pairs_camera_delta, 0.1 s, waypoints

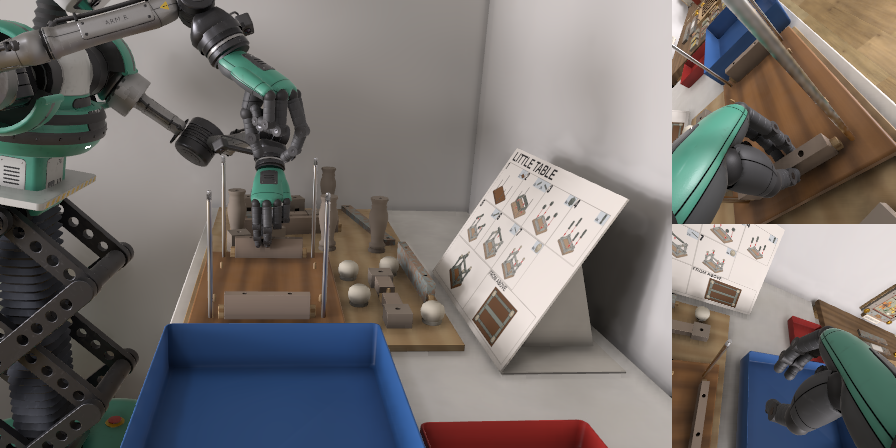R -87 -103 909, -1 96 27, 94 11 -33, 31, tips 15 24 124, 24 70 125, 6 70 126, -10 40 66, -21 39 59. L -147 27 1290, -4 96 27, -9 -27 96, 13, tips 15 -33 126, 22 -60 127, 4 -60 127, -10 -40 66, -22 -39 60. Base. Camera 459, 4 -96 -27

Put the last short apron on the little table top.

R: position x=+0 y=+0 z=+0 rotation rx=+0.0 ry=-0.4 rz=+0.0 grip=+1 thumb thumb_x=+0 thumb_y=-1 thumb_z=+0 index index_x=+0 index_y=+0 index_z=+0 middle middle_x=-1 middle_y=+1 middle_z=+1 ring ring_x=+0 ring_y=+0 ring_z=+0 little little_x=+0 little_y=+0 little_z=+0 | L: position x=+0 y=-6 z=-2 rotation rx=+0.2 ry=-0.6 rz=+0.1 grip=+3 thumb thumb_x=+1 thumb_y=+0 thumb_z=+0 index index_x=+0 index_y=-3 index_z=+0 middle middle_x=+0 middle_y=-4 middle_z=+0 ring ring_x=+0 ring_y=+0 ring_z=-1 little little_x=+0 little_y=+0 little_z=+0
